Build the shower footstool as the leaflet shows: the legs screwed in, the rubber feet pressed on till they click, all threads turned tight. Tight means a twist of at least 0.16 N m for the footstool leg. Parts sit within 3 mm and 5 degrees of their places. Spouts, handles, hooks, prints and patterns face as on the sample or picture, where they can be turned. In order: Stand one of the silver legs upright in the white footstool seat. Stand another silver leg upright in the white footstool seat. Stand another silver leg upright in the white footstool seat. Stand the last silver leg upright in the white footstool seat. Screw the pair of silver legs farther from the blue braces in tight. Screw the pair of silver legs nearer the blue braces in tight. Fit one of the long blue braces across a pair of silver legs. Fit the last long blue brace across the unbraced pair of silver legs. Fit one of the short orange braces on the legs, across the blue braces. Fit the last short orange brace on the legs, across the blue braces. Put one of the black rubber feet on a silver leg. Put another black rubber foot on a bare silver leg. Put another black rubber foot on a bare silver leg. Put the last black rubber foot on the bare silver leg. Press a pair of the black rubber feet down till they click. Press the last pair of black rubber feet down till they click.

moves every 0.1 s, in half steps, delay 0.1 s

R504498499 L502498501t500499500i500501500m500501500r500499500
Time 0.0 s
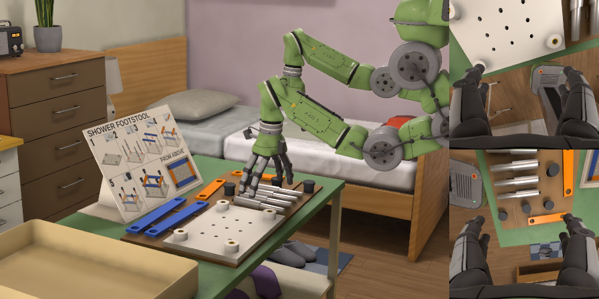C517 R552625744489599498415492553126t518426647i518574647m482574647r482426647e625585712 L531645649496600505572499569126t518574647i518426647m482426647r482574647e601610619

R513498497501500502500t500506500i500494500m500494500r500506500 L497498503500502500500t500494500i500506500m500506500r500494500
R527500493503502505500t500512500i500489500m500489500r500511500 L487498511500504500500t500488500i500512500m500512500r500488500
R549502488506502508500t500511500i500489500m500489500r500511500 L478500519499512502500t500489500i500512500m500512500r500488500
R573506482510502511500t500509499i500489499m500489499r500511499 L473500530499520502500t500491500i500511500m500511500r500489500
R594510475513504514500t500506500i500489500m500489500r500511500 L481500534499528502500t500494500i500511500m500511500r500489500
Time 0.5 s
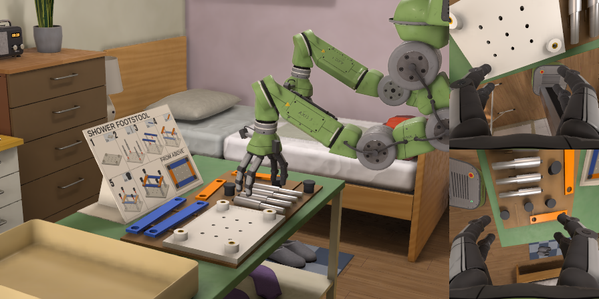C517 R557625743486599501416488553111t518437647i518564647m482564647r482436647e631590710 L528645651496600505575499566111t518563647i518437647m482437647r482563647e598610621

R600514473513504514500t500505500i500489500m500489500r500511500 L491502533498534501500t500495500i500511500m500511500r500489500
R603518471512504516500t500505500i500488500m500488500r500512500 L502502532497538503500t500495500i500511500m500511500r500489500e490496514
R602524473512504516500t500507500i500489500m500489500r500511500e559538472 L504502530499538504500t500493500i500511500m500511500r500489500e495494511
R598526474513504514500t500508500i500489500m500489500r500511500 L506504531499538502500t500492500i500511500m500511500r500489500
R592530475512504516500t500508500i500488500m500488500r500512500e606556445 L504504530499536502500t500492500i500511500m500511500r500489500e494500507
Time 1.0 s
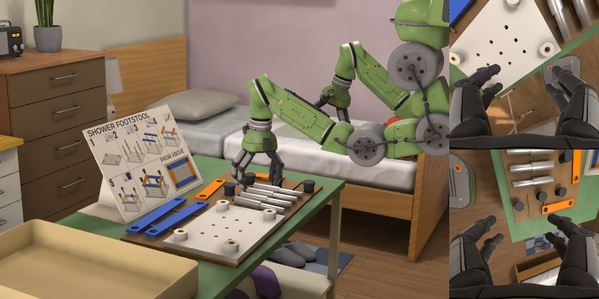C517 R584630736471595514422468553082t518447647i518546647m482546647r482454647e657609697 L526646661497600504593501536083t518553647i518454647m482454647r482546647e593609625

R574528478509504513500t500509500i500488500m500488500r500512500 L504504530499536502500t500491500i500512500m500512500r500488500
R551522487506504508500t500509500i500488500m500488500r500512500 L505504528498536501500t500491500i500512500m500512500r500488500
R529514493503502503500t500509500i500488500m500488500r500512500 L504506530498538501500t500491500i500512500m500512500r500488500
R513506497t500510500i500495500m500495500r500505500 L502506530499538502500t500490500i500505500m500505500r500494500
Rt500512500i500494500m500494500r500506500 L502506530499538502500t500488500i500506500m500506500r500494500
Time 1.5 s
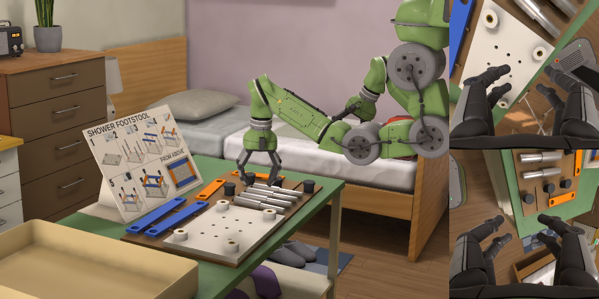C517 R598635733463590521427457553052t518461647i518529647m482529647r482471647e677620686 L527648669497600503600503502052t518539647i518471647m482471647r482529647e591609628

Rt500512500 L505506528498536499500t500488500
Rt500503499i500493498m500493498r500507498 L507506529498536499500t500496499i500510498m500510498r500490498
Rt500514496i500477492m500477492r500523492 L505506528499536502500t500486496i500524492m500524492r500477492
Rt500504500i500499500m500499500r500501500 L505508528499538502500t500496499i500504499m500504499r500496499
Rt500510498i500490497m500490497r500510497 L505506528499538502500t500499501i500493502m500493502r500507502
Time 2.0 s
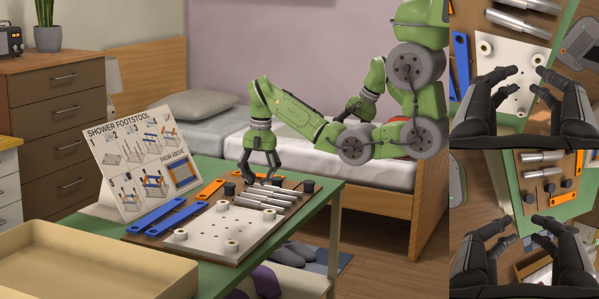C517 R598635733463591521426458553021t518477645i518514643m482514643r482486643e677620686 L527650677498600503595503469020t518523645i518487643m482487643r482513643e588611632

Rt500497502i500511504m500511504r500489504 L505506528500536500500t500504502
Ri500508502m500508502r500492502 L505508528500536500500
L505508528498536501500
L505508528498538501500i500499500m500499500
L505510526500538500500
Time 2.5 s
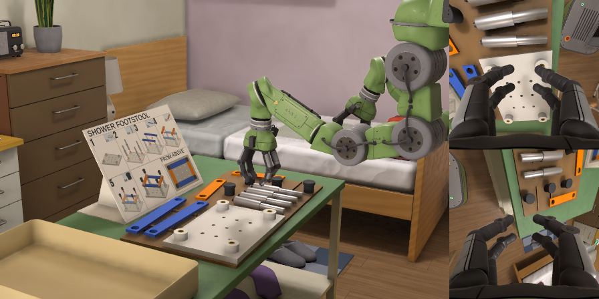C517 R598635733463591521426458553031t518476647i518523646m482523646r482477646e677620686 L528653685498600502578503438033t518525647i518475647m482475647r482524647e586613636

L505510528500536500500
L503510528499536502500
L503510526499538502500
L505510526500538500500
L505510526500536500500
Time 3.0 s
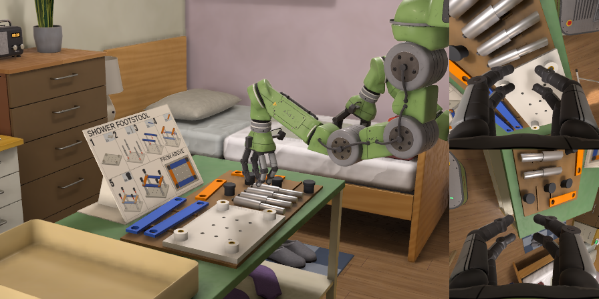C517 R598635733463591521426458553032t518476647i518524646m482524646r482476646e677620686 L529656693498600502552502415034t518525647i518475647m482475647r482525647e585614641

L505512526500536500500
L505512526498538499500
L503512526498538501500
L503512526499536502500
L505512526500536500500
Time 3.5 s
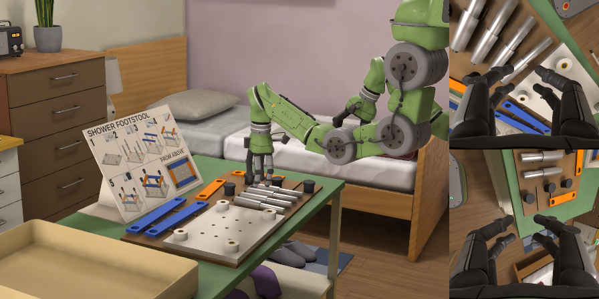C517 R598635733463591521426458553032t518476647i518524646m482524646r482476646e677620686 L529659700499600501520501402034t518525647i518475647m482475647r482525647e583615646

L505512526500536500500
L503514526500538500500
L503514526500538500500
L505512526500536500500
L505512526500536500500
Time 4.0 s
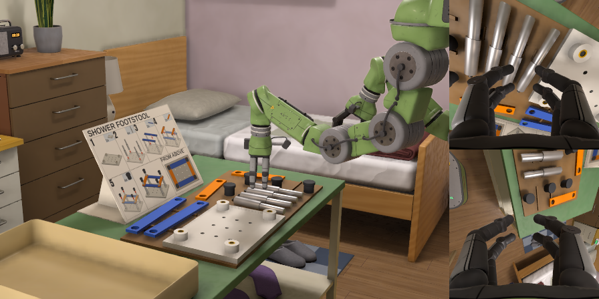C517 R598635733463591521426458553032t518476647i518524646m482524646r482476646e678620686 L530663707500600500489500401034t518525647i518475647m482475647r482525647e581616650

L503512526500536500500
L504512524500536500500
L504510518500528500500
L503506511500520500500
L502502507
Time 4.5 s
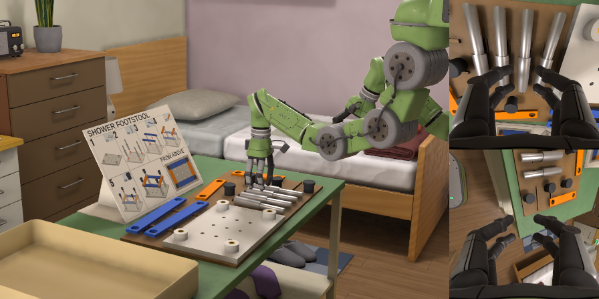C517 R598635733463591521426458553032t518476647i518524646m482524646r482476646e678620686 L531667714500600500457500410034t518525647i518475647m482475647r482525647e580616655

L501500502502504501500
hold
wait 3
L502498499
L503498497
hold
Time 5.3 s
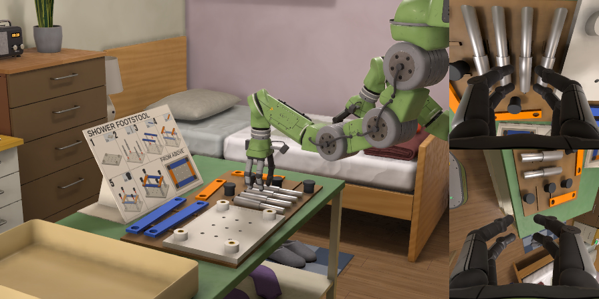C517 R598635733463591521426458553032t518476647i518524646m482524646r482476646e678620686 L531667714500600500454500411034t518525647i518475647m482475647r482525647e580616655

hold
L502498499
L502504499
L501512498
L499524498499498502500
L499532498
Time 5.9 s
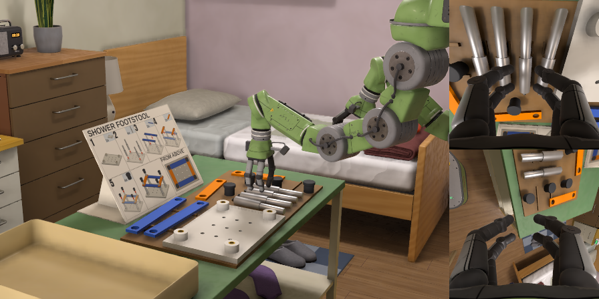C517 R598635733463591521426458553032t518476647i518524646m482524646r482476646e678620686 L531669714500600500454500411034t518525647i518475647m482475647r482525647e580616655

L501534498
L501530498500500500500
L502522501
L502512501
hold
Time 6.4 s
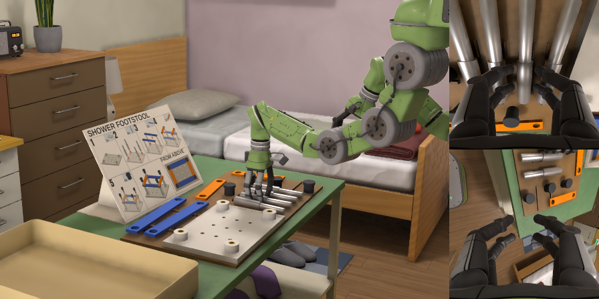C517 R598635733463591521426458553032t518476647i518524646m482524646r482476646e678620686 L531677714500600500455500411034t518525647i518475647m482475647r482525647e580618655

hold
Lr500501500
Li500499500
Lm500499500
hold
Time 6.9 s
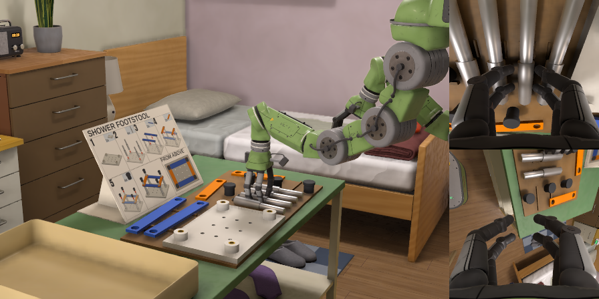C517 R598635733463591521426458553032t518476647i518524646m482524646r482476646e678620686 L531677714499600500455500411033t518525647i518476646m482476647r482524647e580618655

Lr500502500
Li500498500
Lt500497500i500502500m500502500r500498500
Lt500495500i500504500m500505500r500496500
Lt500495500
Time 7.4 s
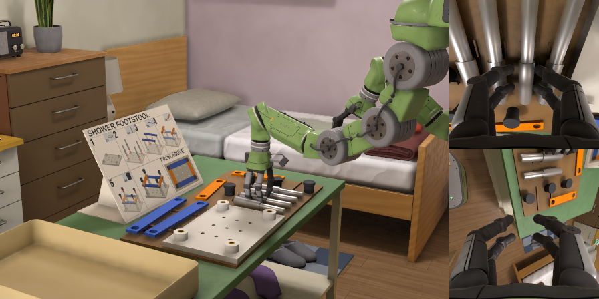C517 R598635733463591521426458553032t518476647i518524646m482524646r482476646e677620686 L531677714499600500455500411033t518524647i518476646m482476646r482524646e580618655

Lt500499500i500504500m500505500r500496500
Lt500501500i500504500m500505500r500501500
Li500504500m500502500
Li500504500m500499500
Lt500494498i500507498m500508497r500492498
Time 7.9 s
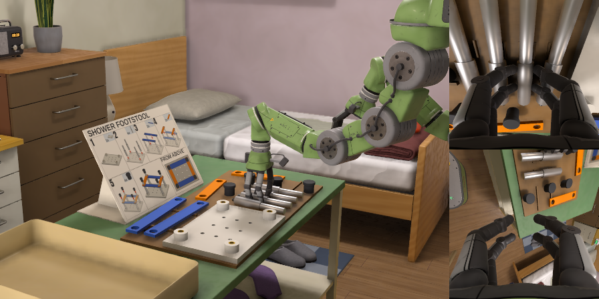C517 R598635733463591521426458553032t518476647i518524646m482524646r482476646e678620686 L531677714500600500455500411025t518522647i518482646m482481647r482521646e580618655

Lt500480492i500524489m500527488r500473489
Lt500469484i500539476m500541475r500459477
L501498498t500467482i500543471m500544471r500456472
L501490498
L501478498
